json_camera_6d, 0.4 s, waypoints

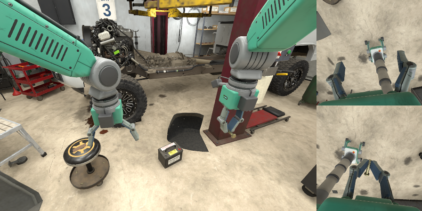R 214 69 425, 0 86 50, 99 -9 15, 8. L -137 112 432, 0 87 50, 98 -9 15, 116. Base. Head -10 30. Camera 1517, 0 -86 -50
{"right": {"position": [0.214, 0.069, 0.425], "rotation": [-0.172, -0.495, 0.852, 0.985, -0.089, 0.147], "gripper": 0.008}, "left": {"position": [-0.137, 0.112, 0.432], "rotation": [-0.173, -0.494, 0.852, 0.985, -0.086, 0.150], "gripper": 0.116}, "base": [0.000, 0.000, 0.000], "head": [-0.173, 0.524]}

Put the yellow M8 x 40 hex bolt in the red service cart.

{"right": {"position": [0.214, 0.069, 0.426], "rotation": [-0.172, -0.495, 0.852, 0.985, -0.089, 0.146], "gripper": 0.000}, "left": {"position": [-0.136, 0.112, 0.432], "rotation": [-0.173, -0.494, 0.852, 0.985, -0.086, 0.150], "gripper": 0.116}, "base": [0.131, 0.001, 0.035], "head": [-0.174, 0.523]}
